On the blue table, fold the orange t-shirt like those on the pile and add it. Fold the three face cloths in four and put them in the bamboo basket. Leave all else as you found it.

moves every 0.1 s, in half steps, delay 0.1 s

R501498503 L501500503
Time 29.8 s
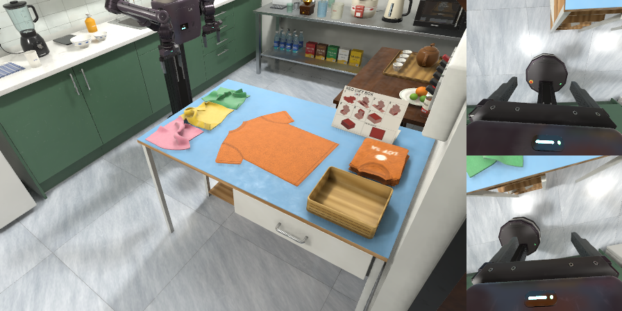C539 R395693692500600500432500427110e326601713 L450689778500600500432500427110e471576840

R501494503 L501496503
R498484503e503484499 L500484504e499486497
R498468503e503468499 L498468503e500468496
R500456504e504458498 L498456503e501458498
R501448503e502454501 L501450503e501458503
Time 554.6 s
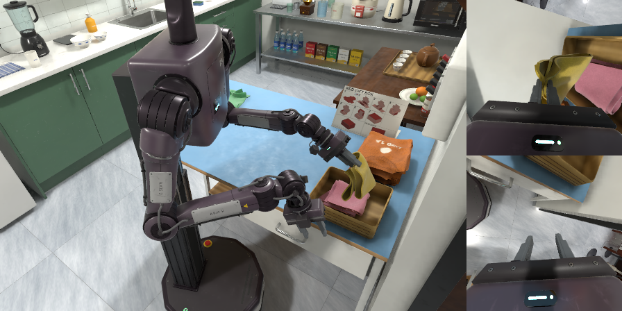C539 R552703394539591491589460480046e442664382 L598683444572549451460587528009e479666515

L527516472502506504500
L525528478504504505500
L523540481505502508500
L521548485505500508500
L517550487507500507500
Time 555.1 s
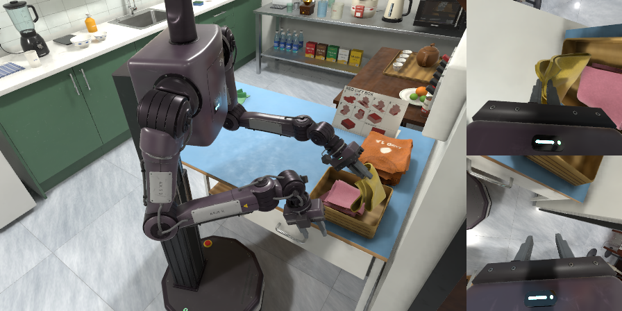C539 R552703394539591491589460480046e441664382 L605693438568555450456584532009e489666510

L516550489507500507500
L514550490506500509500e525496478
L501548498506500509500
L486542510507500511500
L472538523509500512500
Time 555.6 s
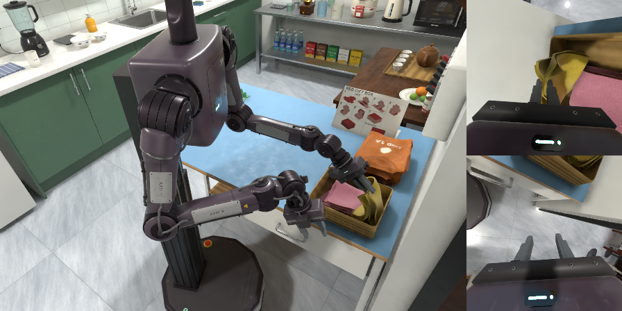C539 R552703393539591491589460480046e441664382 L608705436564562453450579537009e494665506

L463536526509500512500
L460534527509500512500
L463532526509500512500
L469526523506500509500
L473520521506500506500
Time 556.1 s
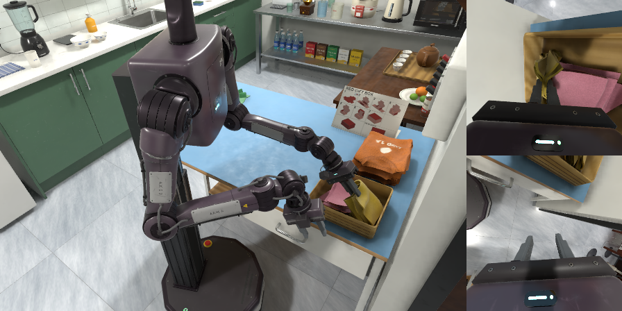C539 R552703394539591491589460480046e441664382 L598715443556572459442570542009e489666511

L478512517506500506500
L484508511e490500496
L491502506501500503500e494500494
hold
hold
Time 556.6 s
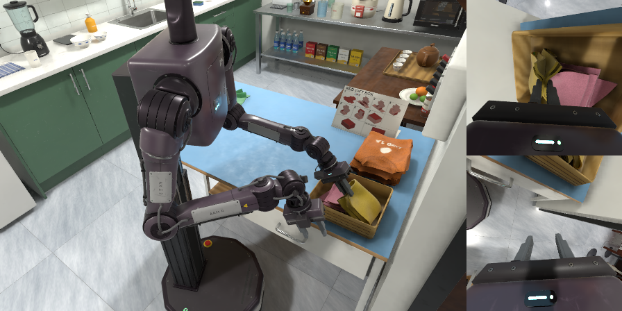C539 R552703394539591491589460480046e441664382 L595717446554574460440567544009e487666512

L498500499
hold
hold
L497500501500500500525
L496502502
L492500505
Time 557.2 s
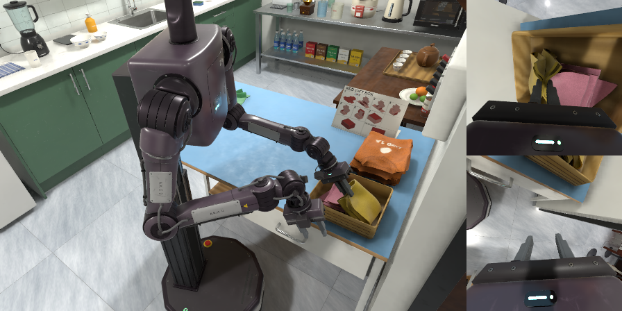C539 R552703393539591491589460480046e441664382 L594718446554574460440567544015e487666512

L491494506
L488488509
L484484511
L482478515
L478474517
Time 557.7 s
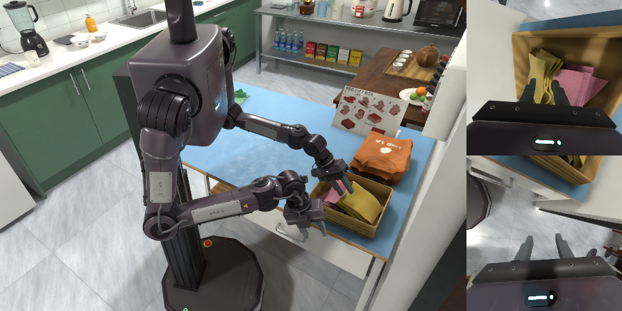C539 R552703393539591491589460480046e441664382 L591715448554574460440567544034e483666514

L474466519
L471456520
L471448520e470498507
L471446520e471498501
L476454516e479500499
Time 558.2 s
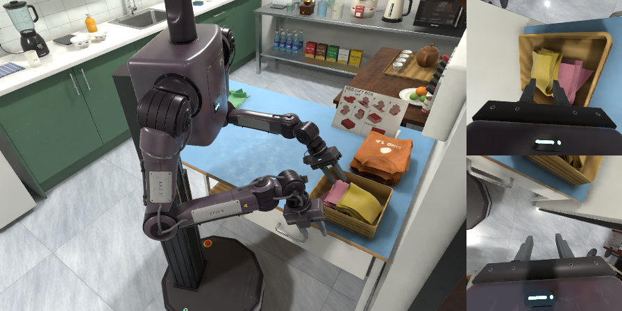C539 R552703394539591491589460480046e441664382 L584703454554574460440567544034e475666517

L484468511e489500498
L492482505e497500498
Le499500497
hold
hold
hold
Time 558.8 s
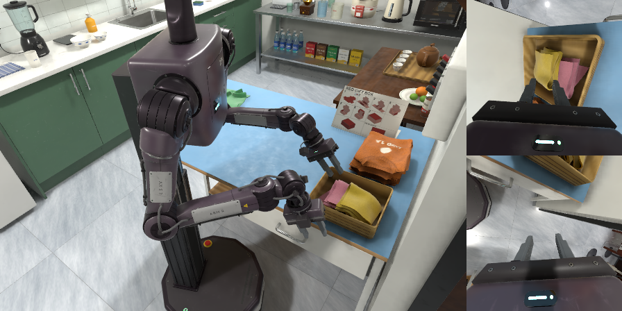C539 R552703394539591491589460480046e442664382 L582698455554574460440567544034e473666517

B498500499
B493500498
B488501497
B483501497
B479501495
B474501494
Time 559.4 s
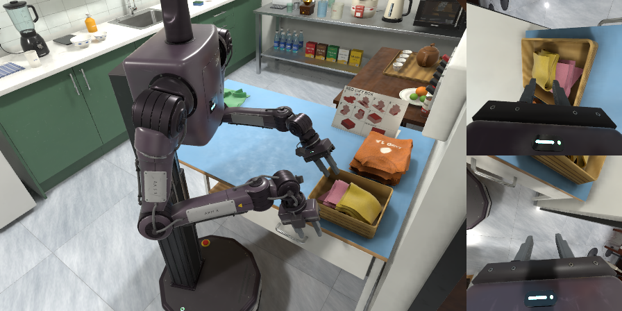C539 R545703394539592491589460479046e433664384 L576698455553574460440567544034e466665519

B470502493
B465502492
B461502491
B457502490
B454503489
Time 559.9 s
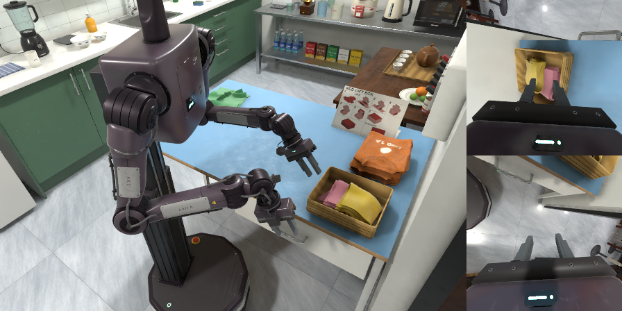C539 R526703396539592490588460476046e412664390 L558698457552574458442567546034e449666524

B450503488
B446503488
B443503487
B441504486
B438504485
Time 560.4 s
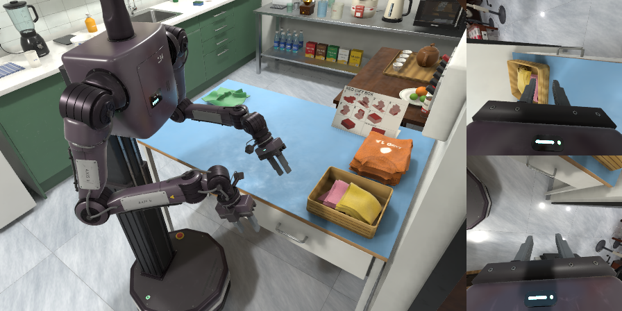C539 R494703401538591488587460472046e380664400 L530698460550574456444567549034e424666532

B435504485
B433504484
B430504484
B429504483
B428505483
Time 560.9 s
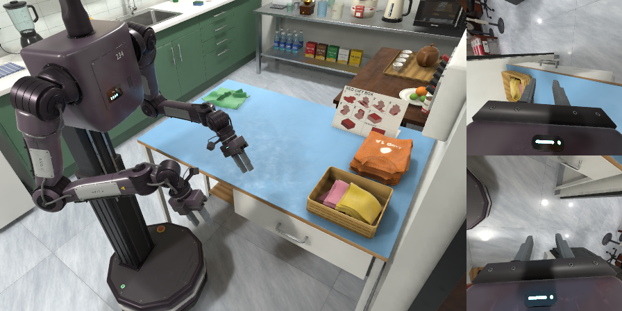C539 R456703409538591486585460467046e341664415 L495698466547574453447567552034e392666544

B427505483
B427505483
B426505483
B426505483
B427504483
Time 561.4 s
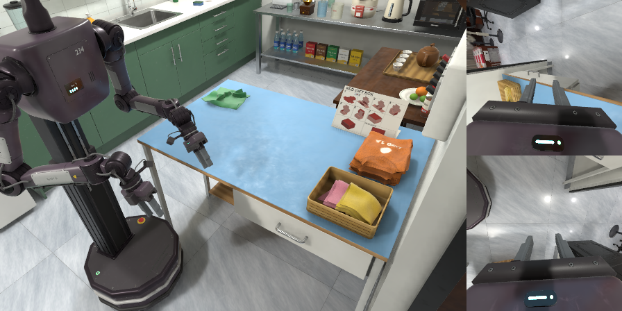C539 R414703421537591483583460461046e300664435 L456698475544574450451567556034e360666560

B427504483
B428505483
B429505483
B431504483
B433504484
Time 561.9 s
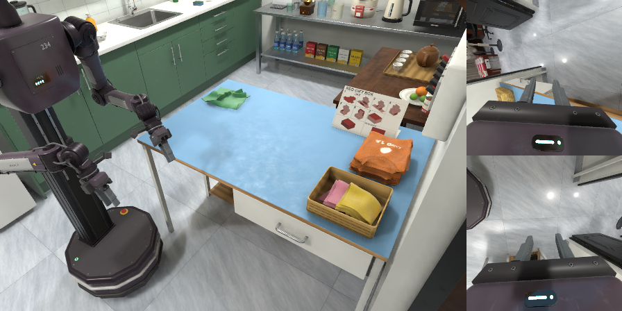C539 R377703433536591481580460456046e268664452 L423698484541574447454567559034e335666574

B435504485
B437504485
B439504486
B442504487
B446503487
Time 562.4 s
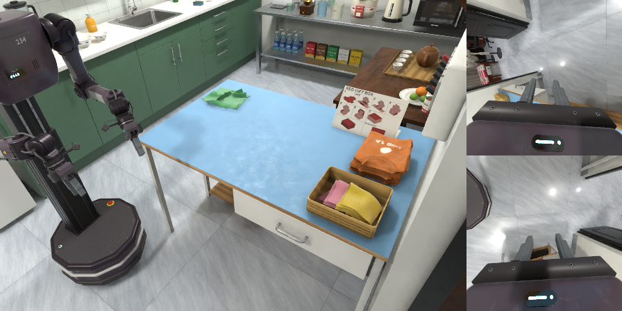C539 R339703449534591479577460451046e228664477 L387698498538574445458567561034e303666594

B449503488
B453503489
B457502490
B461502491
B465502492
